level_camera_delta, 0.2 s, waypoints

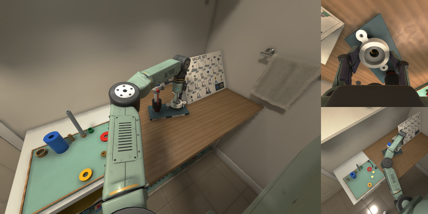R 101 471 608, -1 100 0, -34 0 -94, 75. Base. Camera 1343, 0 64 76, 100 0 0

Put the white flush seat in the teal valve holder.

R499500500500500500492
